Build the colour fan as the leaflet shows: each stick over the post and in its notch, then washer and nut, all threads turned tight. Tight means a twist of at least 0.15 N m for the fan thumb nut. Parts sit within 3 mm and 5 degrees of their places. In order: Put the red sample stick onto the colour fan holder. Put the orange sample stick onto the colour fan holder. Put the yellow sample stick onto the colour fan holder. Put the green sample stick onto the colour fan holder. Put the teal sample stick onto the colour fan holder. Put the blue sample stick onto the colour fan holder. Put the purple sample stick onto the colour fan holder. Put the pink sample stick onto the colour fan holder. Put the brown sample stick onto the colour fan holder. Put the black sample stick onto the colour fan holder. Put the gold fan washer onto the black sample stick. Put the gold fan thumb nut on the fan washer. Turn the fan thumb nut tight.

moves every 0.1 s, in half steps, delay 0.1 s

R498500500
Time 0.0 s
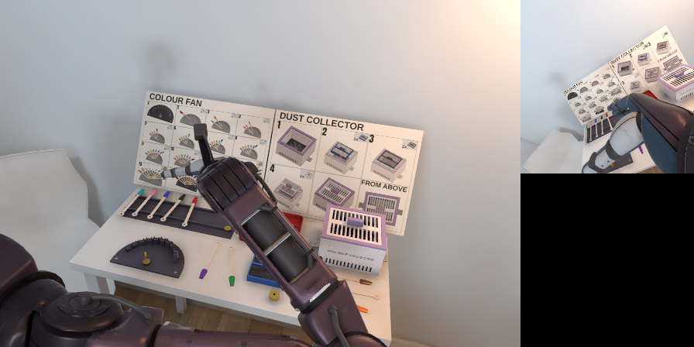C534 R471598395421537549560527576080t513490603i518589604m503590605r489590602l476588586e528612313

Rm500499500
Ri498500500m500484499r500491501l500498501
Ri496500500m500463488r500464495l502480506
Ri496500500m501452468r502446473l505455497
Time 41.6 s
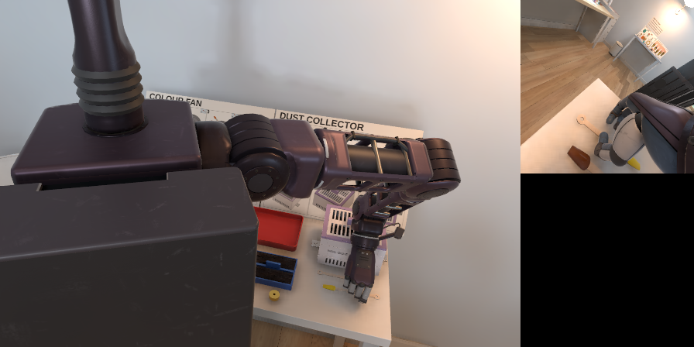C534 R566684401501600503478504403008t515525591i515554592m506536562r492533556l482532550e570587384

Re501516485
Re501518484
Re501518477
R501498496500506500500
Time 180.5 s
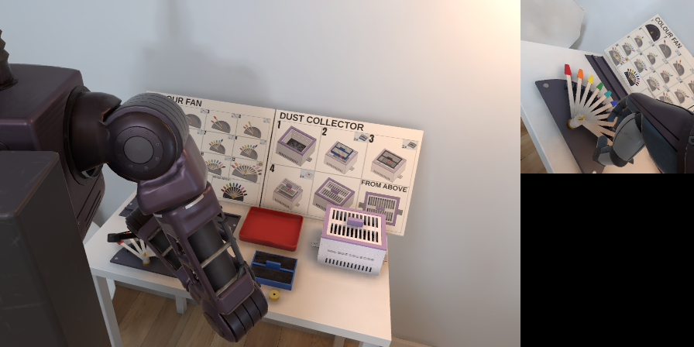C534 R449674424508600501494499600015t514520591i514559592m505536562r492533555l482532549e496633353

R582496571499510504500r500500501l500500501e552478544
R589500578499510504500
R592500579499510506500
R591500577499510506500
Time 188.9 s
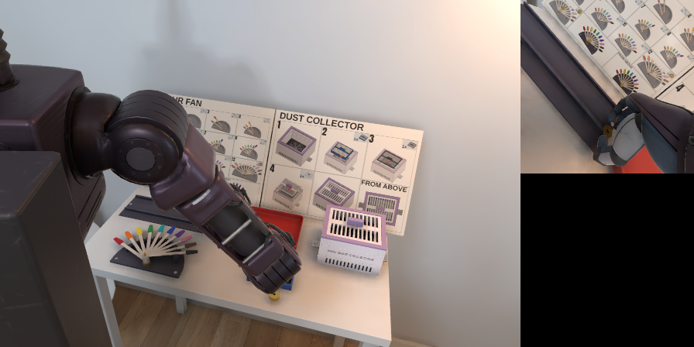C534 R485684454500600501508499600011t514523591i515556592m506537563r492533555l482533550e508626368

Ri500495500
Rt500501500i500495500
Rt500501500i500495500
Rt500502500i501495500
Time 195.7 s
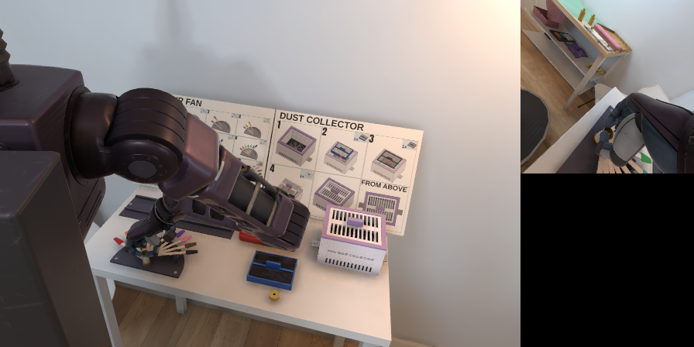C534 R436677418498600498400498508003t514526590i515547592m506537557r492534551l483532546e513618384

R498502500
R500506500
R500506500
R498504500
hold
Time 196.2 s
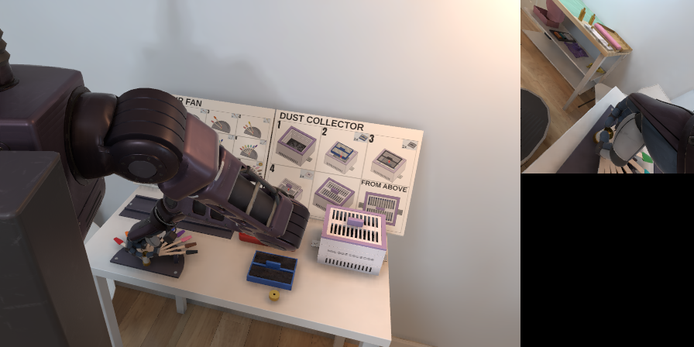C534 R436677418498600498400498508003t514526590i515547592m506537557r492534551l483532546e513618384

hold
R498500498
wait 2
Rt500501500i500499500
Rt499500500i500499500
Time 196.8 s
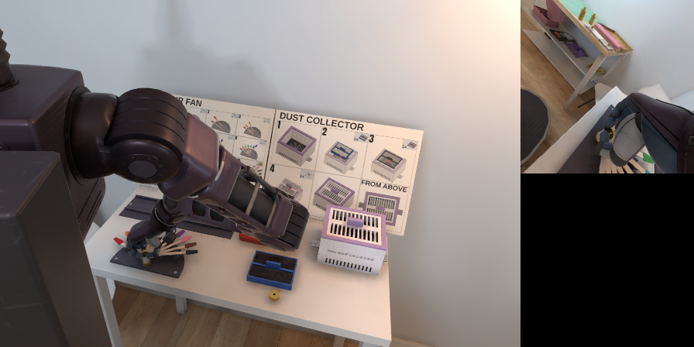C534 R436678418498600498400498508003t514526590i515547592m506537557r492534551l483532546e513618384

Rt500498500i500502500
Rt500495500i499505500
Rt500490500i499514499m500500501r500500501l500500501
Rt499489501i498515500m500500503r500500502l500500502
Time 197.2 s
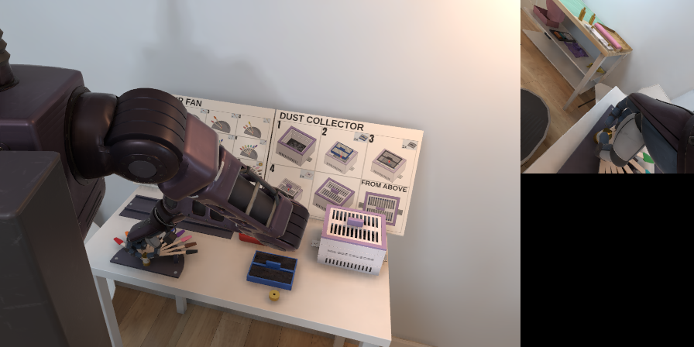C534 R436678418498600498400498508008t514523590i515550592m506537557r492534551l483532546e513618384

Rm500499504r500499502l500500503
Rt499497500m500500504r499500502
Rl500501502
Rr500500502
R500492500
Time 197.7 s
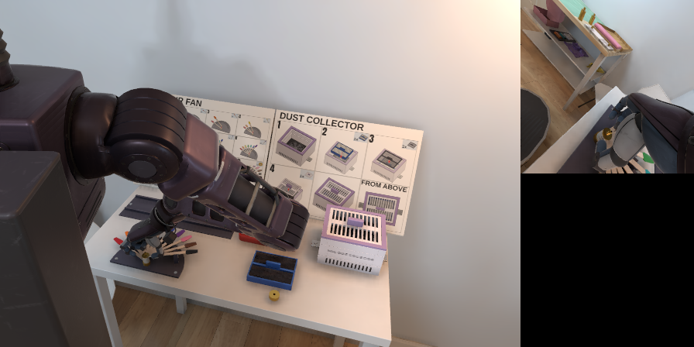C534 R436678418498600498400498508023t513514591i513564592m506537561r491534554l483532549e513618384

R502480500r500500501l500500501
R515474495m499500501
R540478488502502500500
R569488480502504500500
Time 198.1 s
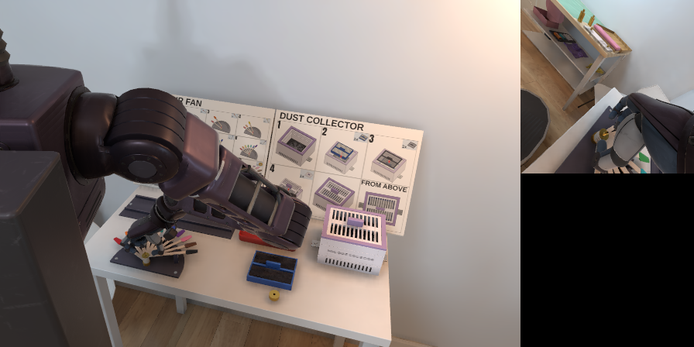C534 R438674418498600498400498508023t513514591i513564592m505537562r492534555l482533550e517615382

R593494475500506500500
R605498472500506498500
R607500472500506498500
R607500472500506498500
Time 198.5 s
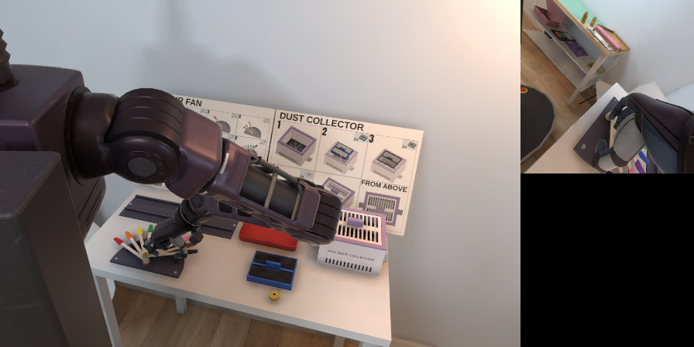C534 R456673413499600499401499512023t513514591i513564592m505537563r492534555l482533550e529603375

R608500472500508500500
R608500472502508500500
R608502472502508498500
R607500472500508498500
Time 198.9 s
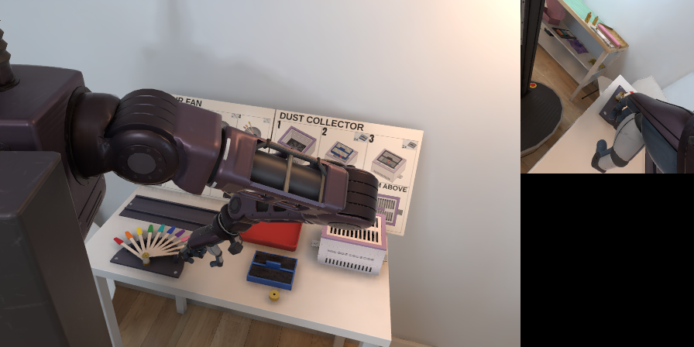C534 R475673408499600499401499516023t513514591i513564592m505537563r492534555l482533550e537591369

R608500472500508498500
R608500472500506500500
R606502470502506500500
R597508474502506500500
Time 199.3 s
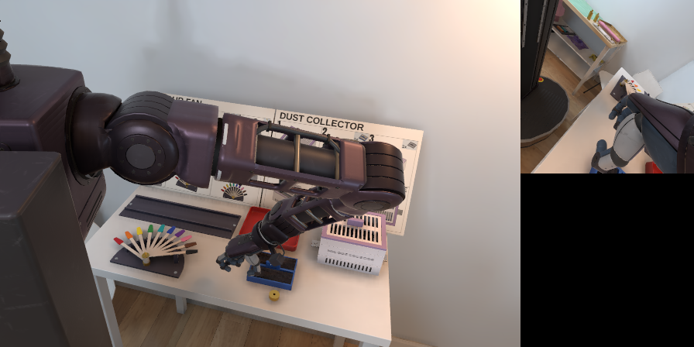C534 R499673402499600499402499522023t513514591i513564592m505537563r492534555l482533550e542576364

R583522479
R556532486500504498500
R527536492
R507528496
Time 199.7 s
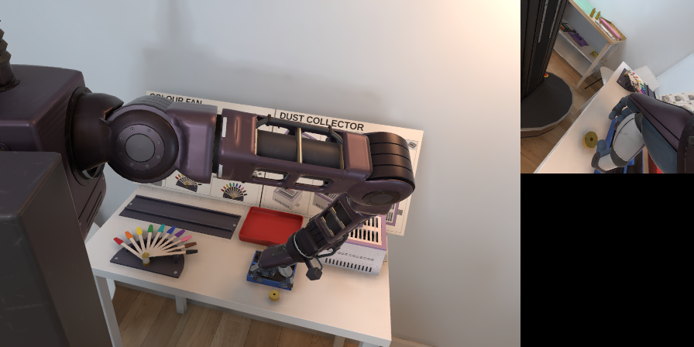C534 R514678398500600500403500525023t513514591i513564592m505537563r492534555l482533550e541577363

R500514500
R498504500
hold
hold
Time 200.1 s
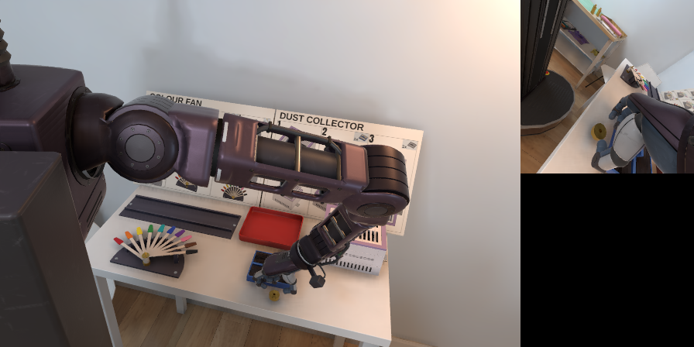C534 R515681398500600500403500525023t513514591i513564592m505537563r492534555l482533550e541579362

hold
hold
R498500502
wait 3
R496506501
R496512501
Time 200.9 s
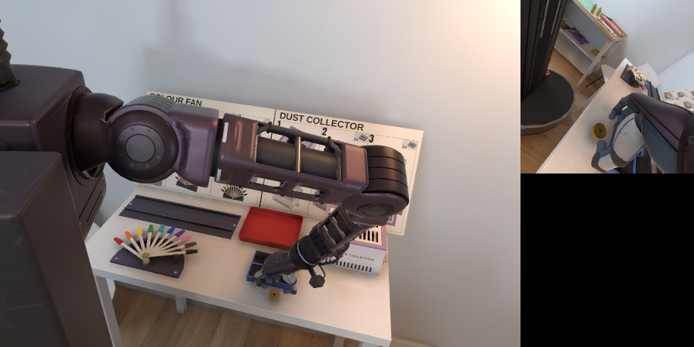C534 R515681398500600500403500525023t513514591i513564592m505537563r492534555l482533550e541580362

R496518499
R498518498
R498518500
R498516500
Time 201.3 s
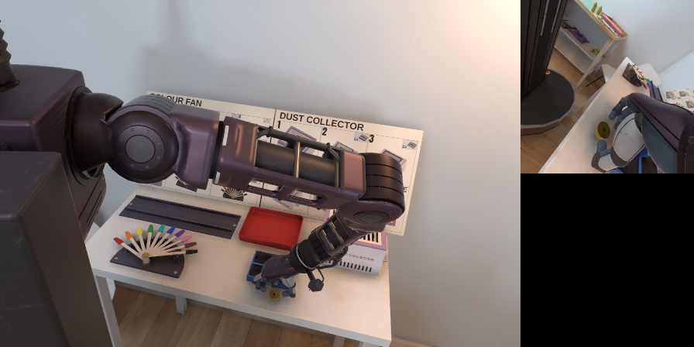C534 R515684398500600500403500525023t513514591i513564592m505537563r492534555l482533550e540584362

hold
R498504498
hold
hold
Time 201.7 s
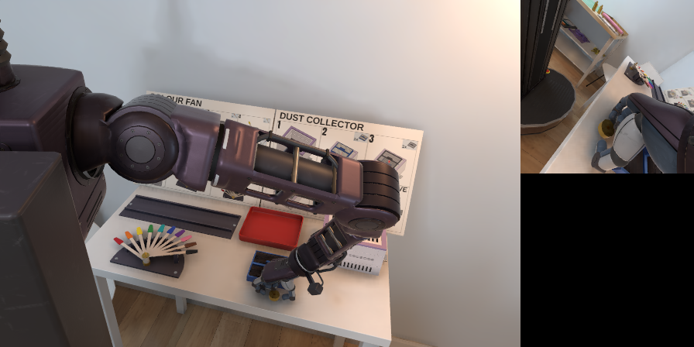C534 R515686398500600500403500525023t513514591i513564592m505537563r492534555l482533550e540585362

hold
Rt501505500i501495500
hold
Ri501495500
Ri500495500
Rt500502500i500495500
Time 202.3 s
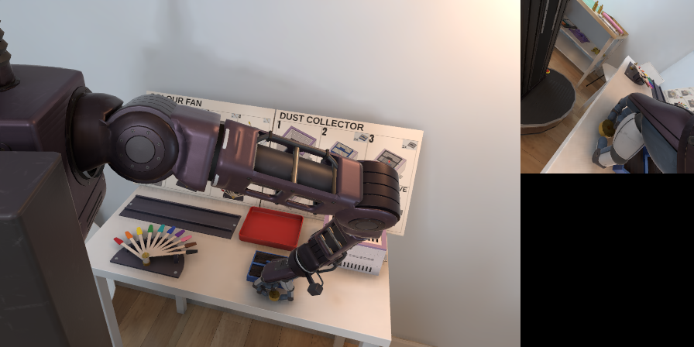C534 R515686398500600500403500525016t514519591i514559592m505537563r492534555l482533550e540585362

Rt500502500i500495500
Rt501503500i501495500
Rt500500499i500499500
Rt500502499i500497498m500500499r500500499l500500499
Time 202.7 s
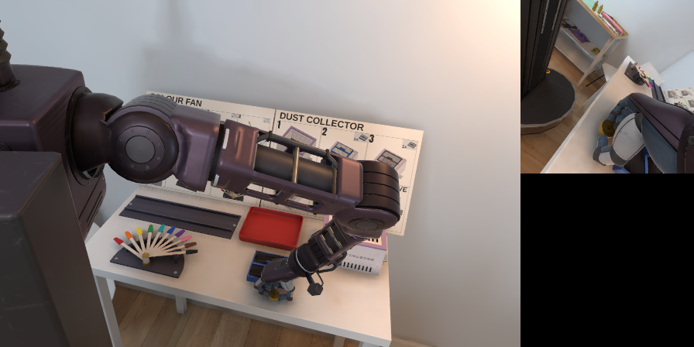C534 R515686398500600500403500525012t514521591i515555592m505537562r492534555l482533550e540585362

Rt500504498i501495497m501500497r500500497l500500498
Rl501500498
Rt500505499i501494498m500500497l501500498
Rm500500497r500500498l501501498
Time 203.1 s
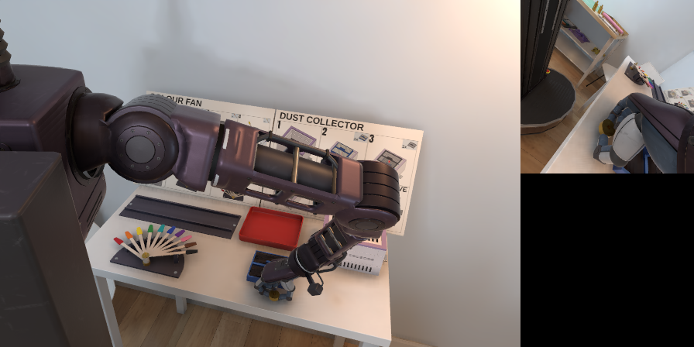C534 R515686398500600500403500525011t514522590i515554591m506537560r492534553l482533548e540585362

Rr500500498
Rm500500497r500500498l500500498
Rt500504498r500500498l501499499
hold
hold
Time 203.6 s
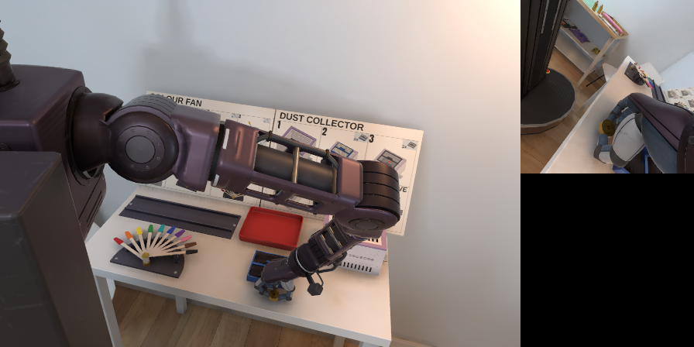C534 R515686398500600500403500525010t514522591i515554592m505537556r492534550l483533546e540585362

hold
hold
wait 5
R498494500
R498488500
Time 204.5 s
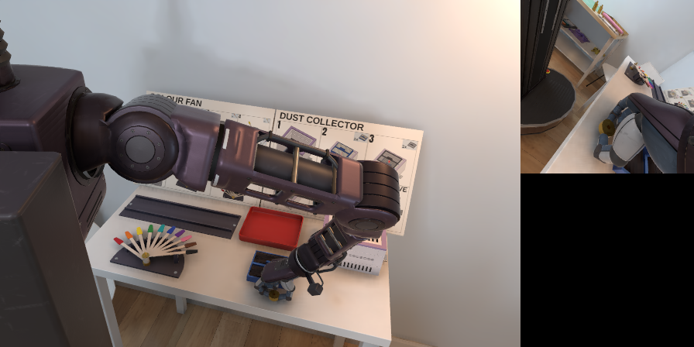C534 R515686398500600500403500525010t514523591i515554592m505537555r492534550l483532546e540585362

R498482500
R498480500
R498478502
R498480500
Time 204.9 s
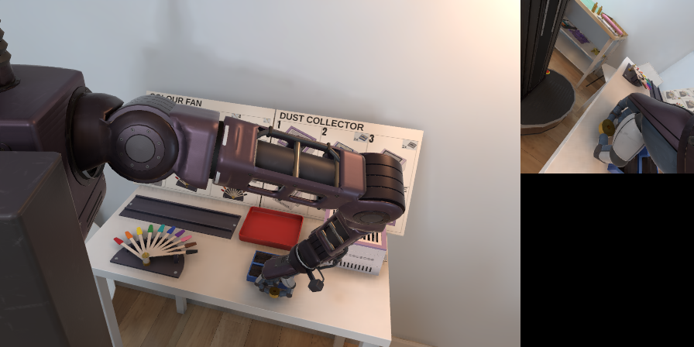C534 R515682398500600500403500525010t514523591i515554592m505537555r492534550l483532546e541581362

R498488500
R498494498500500502500
R498498500
hold
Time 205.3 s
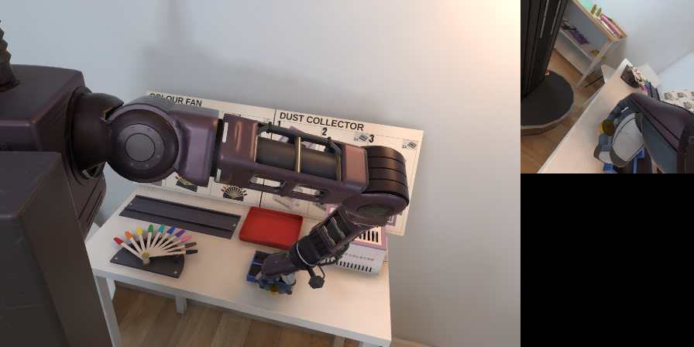C534 R515681398500600500403500525010t514523591i515554592m505537555r492534550l483532546e541579362

hold
R494484501
R487468505500498500500
R466456511
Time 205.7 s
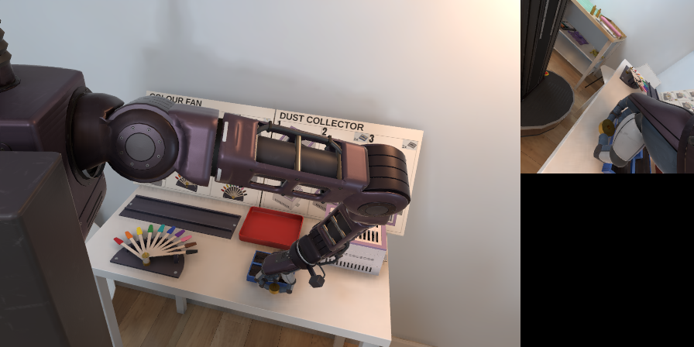C534 R514678398500600500403499525010t514523591i515554592m505537555r492534550l483532546e542577363

R438458517500496500500
R413470524500494500500
R396484530500492500500
R388496533498494500500
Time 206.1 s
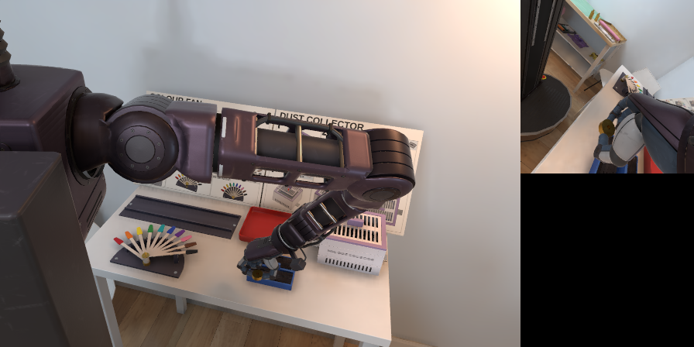C534 R499672402500600500402500521010t514523591i515554592m505537555r492534550l483532546e542576364

R387498536500494500500
R388498533500494500500
R386498534500492500500e472570532
R388500531500492500500
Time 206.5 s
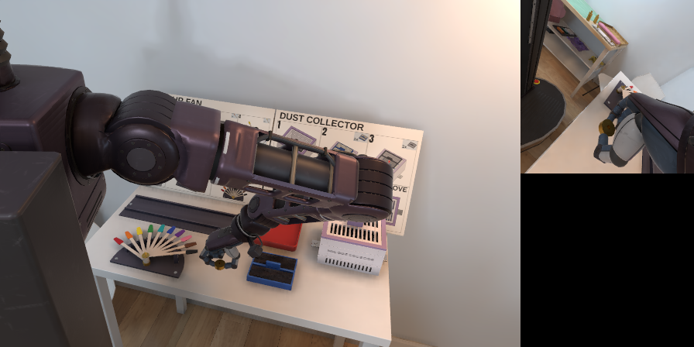C534 R478672408500600500401500516010t514523591i515554592m505537555r492534550l483532546e537589368

R386500534500492500500
R390500533500494500500
R390498531500494500500
R392500530500494500500
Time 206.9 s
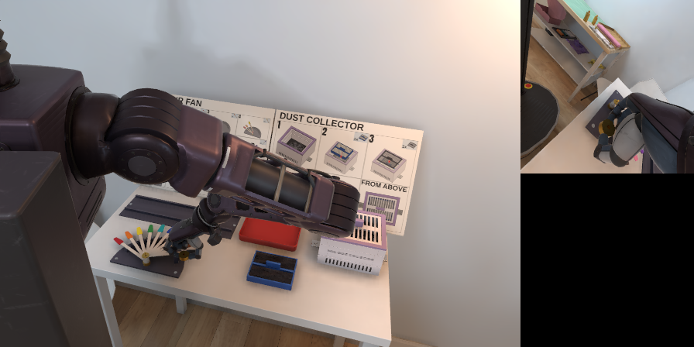C534 R456672415500600500401500511010t514523591i515554592m505537555r492534550l483532546e528605376

R398500529500494500500
R413500524
R430500518500498500500
R457506511500498500500
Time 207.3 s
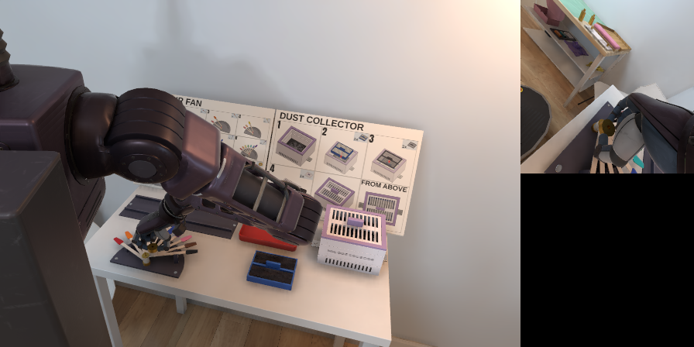C534 R440672419500600499400500509010t514523591i515554592m505537555r492534550l483532546e518613383

R478510504
hold
R498504498
hold
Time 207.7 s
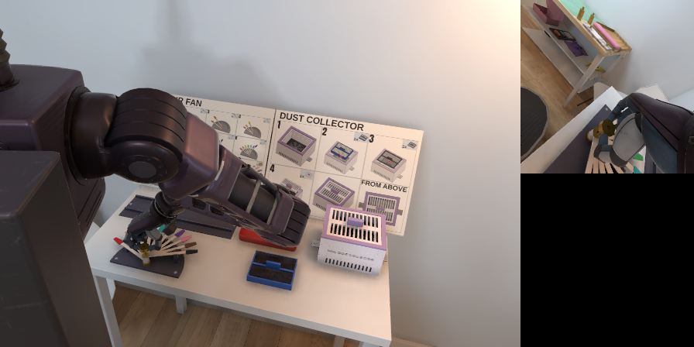C534 R436674420500600499400500508010t514523591i515554592m505537555r492534550l483532546e513617385

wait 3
R500500500
R500502500
R498504498
R498504498
